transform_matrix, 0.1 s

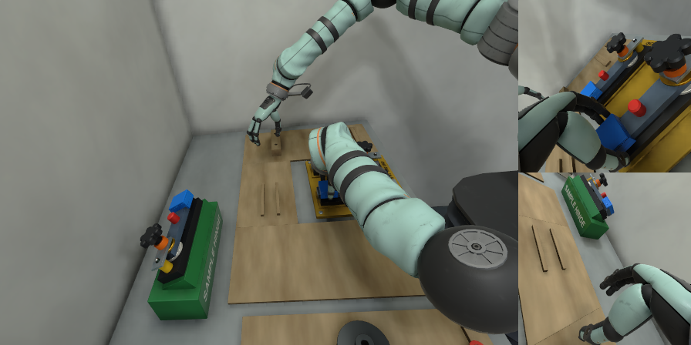R 570 -365 96, 0 1 -100, 86 50 0, 57, tips 13 5 104, 20 74 105, 5 74 105. L 426 -187 48, -1 0 -100, 1 100 0, 52, tips 13 -6 104, 21 -71 105, 5 -70 105. Base. Camera 533 331 501, 9 -79 -60, -99 -2 -11
right matrix: -0.502 0.865 -0.001 0.570 0.865 0.502 0.007 -0.365 0.006 0.002 -1.000 0.096; gripper: 0.057; thumb: 0.013 0.005 0.104; index: 0.020 0.074 0.105; middle: 0.005 0.074 0.105
left matrix: -1.000 0.013 -0.012 0.426 0.013 1.000 0.003 -0.187 0.012 0.003 -1.000 0.048; gripper: 0.052; thumb: 0.013 -0.006 0.104; index: 0.021 -0.071 0.105; middle: 0.005 -0.070 0.105
base: 0.000 0.000 0.000

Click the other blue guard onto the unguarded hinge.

right matrix: -0.502 0.865 -0.001 0.570 0.865 0.502 0.006 -0.365 0.006 0.002 -1.000 0.096; gripper: 0.056; thumb: 0.012 0.005 0.104
left matrix: -1.000 0.013 -0.012 0.426 0.013 1.000 0.003 -0.187 0.012 0.002 -1.000 0.051; gripper: 0.051; thumb: 0.012 -0.007 0.104; index: 0.020 -0.070 0.105
